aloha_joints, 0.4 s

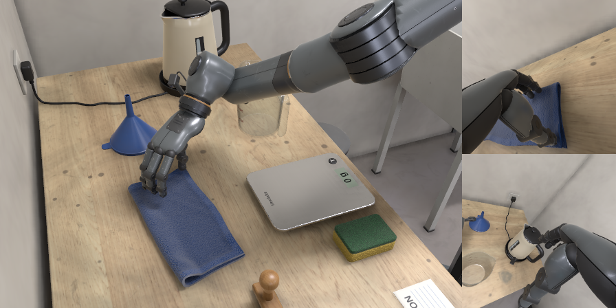R joints 88 44 -59 104 -117 94 -106, 506 38 425, 0 0 -100, 100 0 0, 96, tips 17 -13 122, 29 106 123, 6 107 125, -18 107 121. L joints 43 46 -74 65 29 -79 127, 610 430 38, 3 15 -99, -18 -97 -15, 80, tips 17 1 124, 28 -95 125, 6 -95 125, -17 -95 121. Torso joints 875. Camera 206 993 657, 32 -70 -64, -91 -42 0
[0.750, 0.808, -1.292, 1.135, 0.500, -1.378, 2.214, 0.83, 0.017, 0.001, 0.124, 0.028, -0.095, 0.125, 0.006, -0.095, 0.125, -0.017, -0.095, 0.121, 1.536, 0.761, -1.028, 1.812, -2.042, 1.644, -1.848, 1.00, 0.017, -0.013, 0.122, 0.029, 0.106, 0.123, 0.006, 0.107, 0.125, -0.018, 0.107, 0.121, 0.875]

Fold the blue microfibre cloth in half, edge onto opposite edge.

[0.747, 0.785, -1.298, 1.104, 0.493, -1.363, 2.220, 0.83, 0.017, 0.001, 0.124, 0.028, -0.095, 0.125, 0.006, -0.095, 0.125, -0.017, -0.095, 0.121, 1.536, 0.760, -1.028, 1.811, -2.042, 1.645, -1.847, 1.00, 0.017, -0.013, 0.122, 0.029, 0.106, 0.124, 0.006, 0.107, 0.125, -0.018, 0.107, 0.121, 0.875]
